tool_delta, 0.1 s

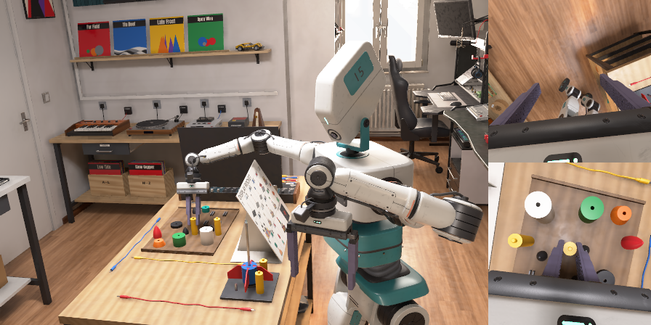R -266 827 1795, -5 94 -33, -99 1 16, 24. L 142 607 971, 0 100 1, -88 0 48, 128. Base. Camera 890, -2 31 95, 100 7 0

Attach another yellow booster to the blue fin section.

R505500481500500500476
